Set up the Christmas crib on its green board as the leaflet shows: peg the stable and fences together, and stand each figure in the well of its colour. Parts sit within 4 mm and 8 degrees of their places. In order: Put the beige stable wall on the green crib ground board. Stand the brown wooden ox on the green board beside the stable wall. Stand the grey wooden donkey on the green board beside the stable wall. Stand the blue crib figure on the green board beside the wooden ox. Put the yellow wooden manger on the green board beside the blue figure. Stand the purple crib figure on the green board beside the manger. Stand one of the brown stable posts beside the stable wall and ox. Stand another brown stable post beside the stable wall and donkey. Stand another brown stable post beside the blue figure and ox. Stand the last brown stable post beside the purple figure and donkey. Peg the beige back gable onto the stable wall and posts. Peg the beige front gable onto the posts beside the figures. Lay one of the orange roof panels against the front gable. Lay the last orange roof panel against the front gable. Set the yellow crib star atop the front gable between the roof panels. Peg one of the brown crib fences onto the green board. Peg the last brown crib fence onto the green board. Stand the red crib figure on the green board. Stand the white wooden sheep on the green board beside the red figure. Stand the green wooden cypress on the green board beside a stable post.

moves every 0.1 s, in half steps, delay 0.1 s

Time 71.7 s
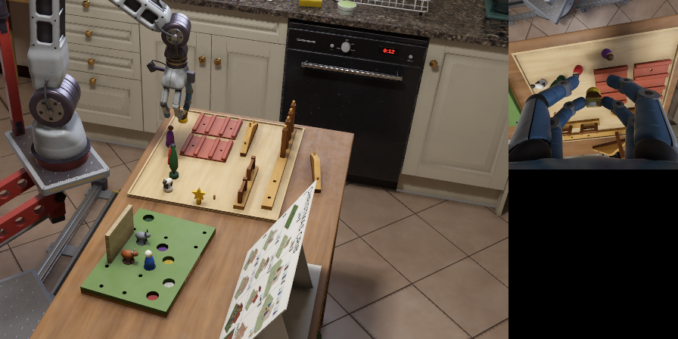C536 R461769693501600501547499588039t518472647i518527647m482520646r482481645e379661699

R519498373497596501500
R516500377497596501500
R515502378497594501500
R512504381497594501500
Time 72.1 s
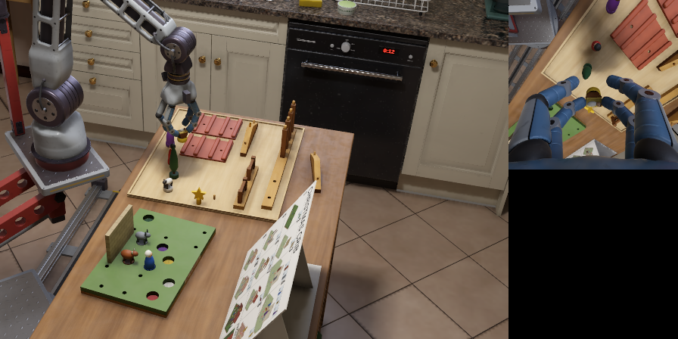C536 R464769668501600500591499541039t518472647i518527647m482520646r482481645e386662695

R511504382497596501500
R510502384497596501500
R510502384498596499500
R508500383498594499500
